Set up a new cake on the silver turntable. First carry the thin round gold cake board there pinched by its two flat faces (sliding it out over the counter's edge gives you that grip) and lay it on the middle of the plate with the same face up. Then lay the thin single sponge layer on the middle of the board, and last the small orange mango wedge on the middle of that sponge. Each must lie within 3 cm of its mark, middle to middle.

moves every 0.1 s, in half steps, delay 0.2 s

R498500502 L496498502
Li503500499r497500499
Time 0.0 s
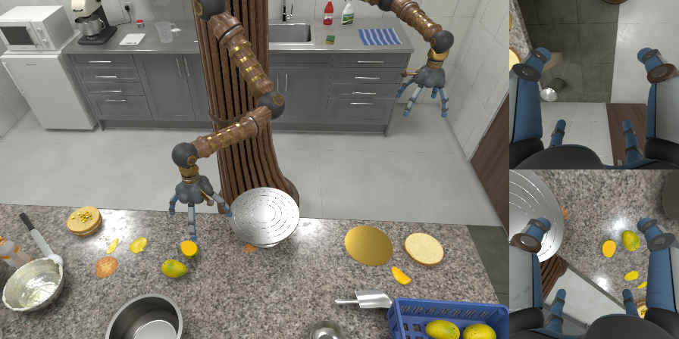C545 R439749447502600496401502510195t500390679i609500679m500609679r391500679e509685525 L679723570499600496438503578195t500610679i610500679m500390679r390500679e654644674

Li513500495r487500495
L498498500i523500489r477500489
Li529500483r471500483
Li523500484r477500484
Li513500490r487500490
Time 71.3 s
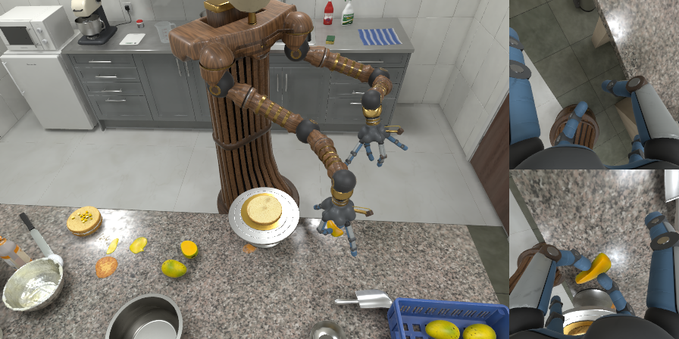C545 R566781446501600500410501457023t500479662i621500675m500521662r372500671e551734547 L626765526517594470520466408046t500533679i646500658m500467679r354500658e651729640

R424454529500504504500e530416524
R422460531500504504500e521432519
R422464531502506502500e513448513
R420470531502506502500e508454508
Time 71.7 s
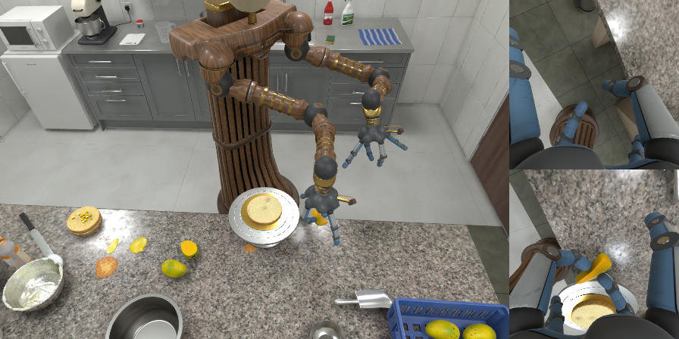C545 R551771453501600500409501459023t500479662i621500675m500521662r372500671e559718556 L626765526517594470520466408046t500533679i646500658m500467679r354500658e651729640

R420476531500504504500e506468508
R418484531500504504500
R418488533502504502500
R420492531502504502500e500488494
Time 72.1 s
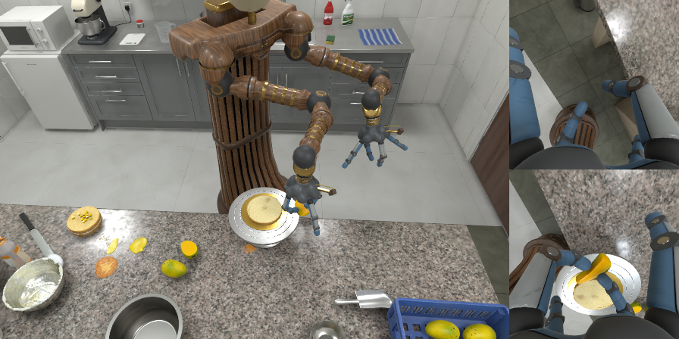C545 R534764460501600500407501463023t500479662i621500675m500521662r372500671e561708560 L626765526517594470520466408046t500533679i646500658m500467679r354500658e651729640

R420496529500506502500e502466496
R424504529e500480494
R426518529502504502500e497508490
R431532526502504502500e495518486
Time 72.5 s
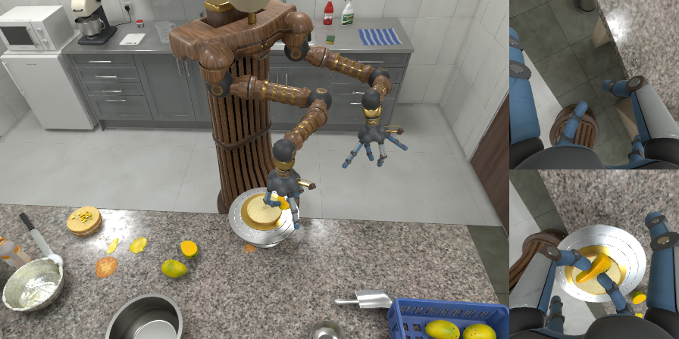C545 R517763467501600500406501466023t500479662i621500675m500521662r372500671e562704560 L626765526517594470520466408046t500533679i646500658m500467679r354500658e651729640

R441542522502504502500
R457546515
R476550507
R490542505
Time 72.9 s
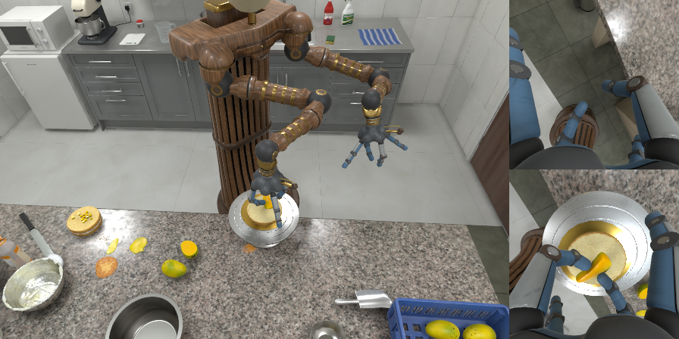C545 R502769473500600500405500469023t500479662i621500675m500521662r372500671e561707558 L626765526517594469520466408046t500533679i646500658m500467679r354500658e651729640

R498526502
R498510500t500501499i503500499m500497498
Rt500497500i512500493m500502500r495500496
Rt500492501i516500490m500508501r488500491
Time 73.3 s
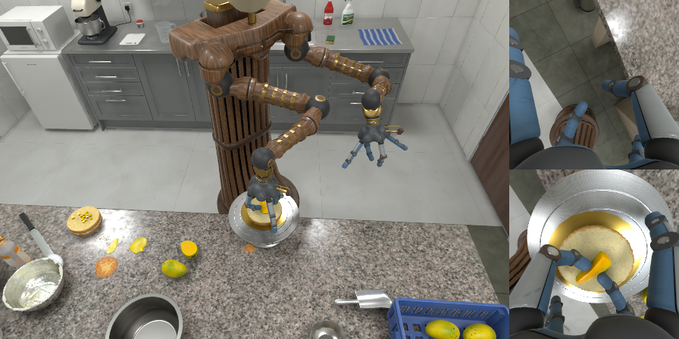C545 R500778474500600501405500469023t500479662i621500675m500521662r372500671e560713558 L626765526517594470520466408046t500533679i646500658m500467679r354500658e651729640

Rt500491501i516500489m500510501r487500490
Ri515500489m500509501
Rt500497500i510500492m500504501
Rr495500496
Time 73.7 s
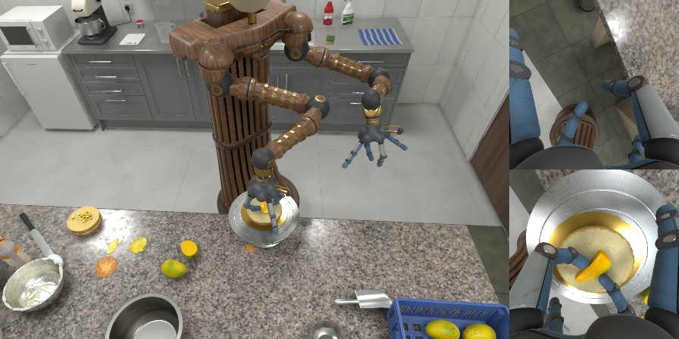C545 R500779474500600501405500469036t500472663i636500666m500527662r366500667e560713558 L626765526517594469520466408046t500533679i646500658m500467679r354500658e651729640

Rr495500496
R498492500t500498500i504500497m500501500r495500496
R498480500r495500496
R494464506496500498500t500496502i503500497m500505503r495500496
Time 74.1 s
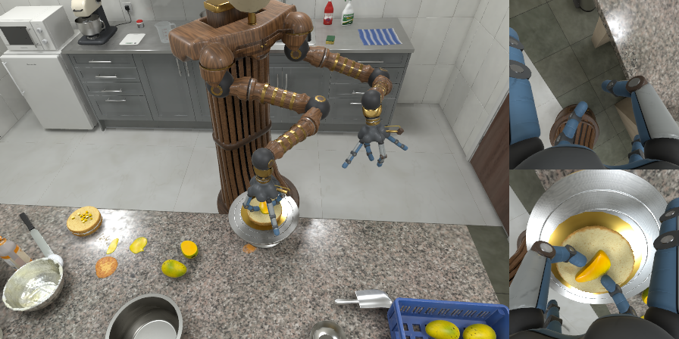C545 R500779474500600501405500469043t500469663i643500661m500531663r362500664e560713558 L626765526517594469520466408046t500533679i646500658m500467679r354500658e651729640

R491444519492500496500t500493509m500510511r495500495e509470517
R486426533486500493500t500488515m500511513e514460531
R479416545477500491500t500485512m500517511e513460541
R475416556473500490500t500484506m500518506e513464551
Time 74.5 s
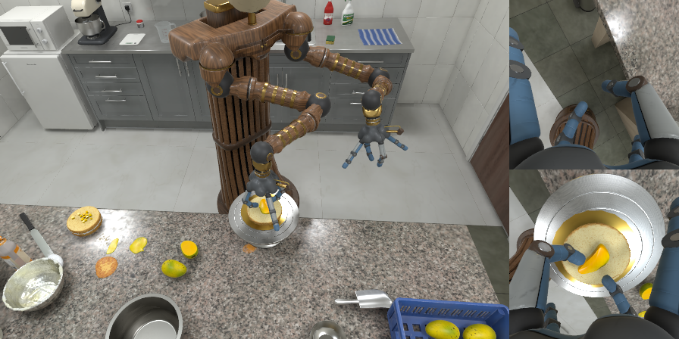C545 R499771475501600497405500469053t500464666i646500657m500537668r356500660e561709560 L626765525517594470520466408046t500533679i646500658m500467679r354500658e651729640

R474418560471500488500t500483501m500519502e513462555
R477430551475500489500t500483500m500519501
R482450535484500493500t500482500m500518500
R489474519492500496500t500480500m500518500
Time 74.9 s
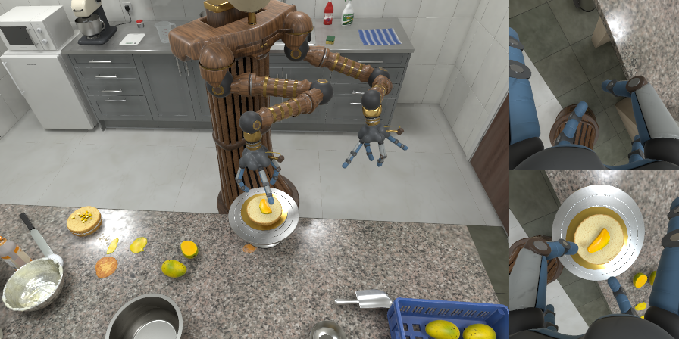C545 R495752486509597477405502469093t500444678i646500657m500557679r354500657e564699571 L626765526517594470520466408046t500533679i646500658m500467679r354500658e651729640

R494492506t500481501m500518500
R496498500t500481500m500519500
Rt500483500m500518500
Rt500481500m500518500
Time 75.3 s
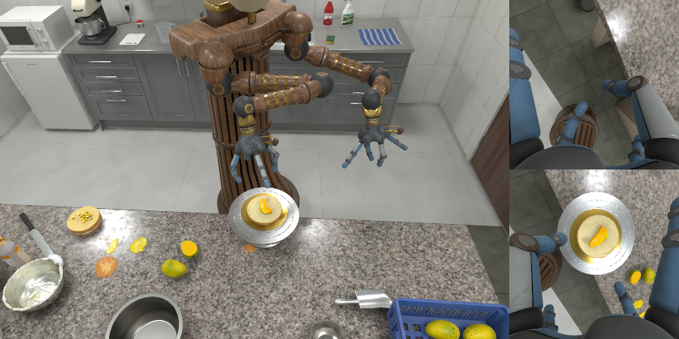C545 R493745491513594469405502469140t500419679i646500657m500580679r354500657e565696575 L626765526517594470520466408046t500533679i646500658m500467679r354500658e651729640

Rt500482500m500518500
Rt500490500
R496502500t500495499
Rt500499500
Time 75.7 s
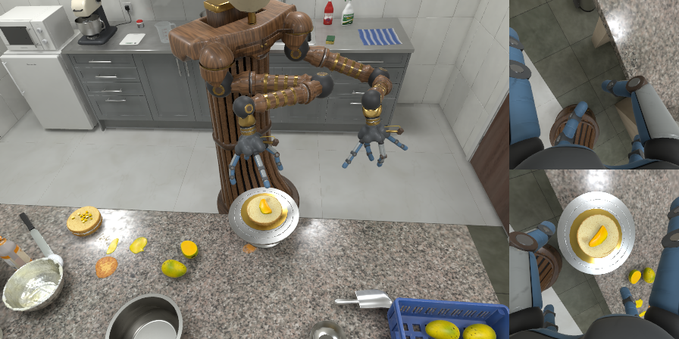C545 R493745491513594469405502469183t500398679i646500657m500600679r354500657e565696575 L626765526517594469520466408046t500533679i646500658m500467679r354500658e651729640

hold
hold
hold
hold
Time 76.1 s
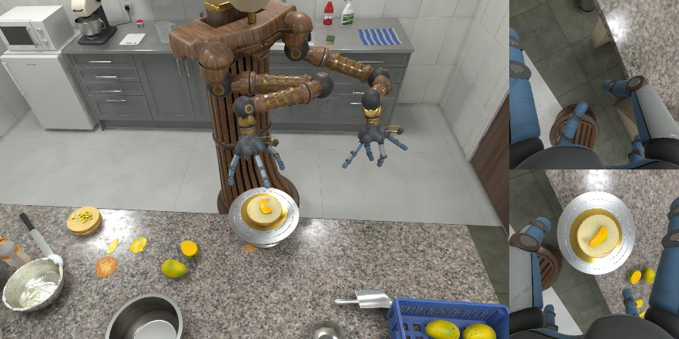C545 R493745491512594469405502469195t500390679i646500657m500610679r354500657e565696575 L626765526517594469520466408046t500533679i646500658m500467679r354500658e651729640

hold
hold
hold
hold
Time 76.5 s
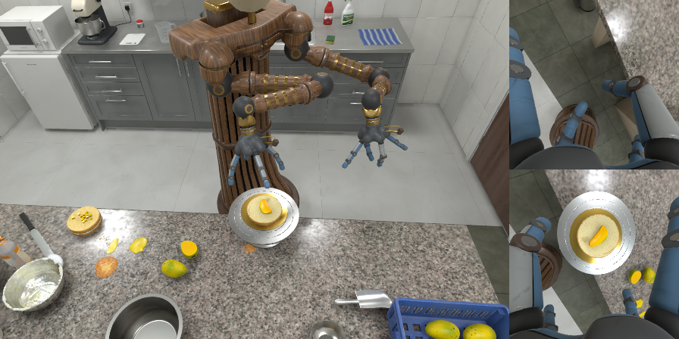C545 R493745491512594469405502469195t500390679i646500657m500610679r354500657e565696575 L626765526517594469520466408046t500533679i646500658m500467679r354500658e651729640

hold
hold
hold
hold
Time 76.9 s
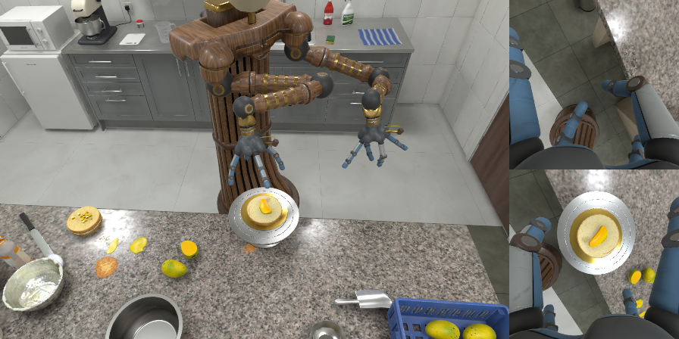C545 R493745491512594469405502469195t500390679i646500657m500610679r354500657e565696575 L626765526517594469520466408046t500533679i646500658m500467679r354500658e651729640

done
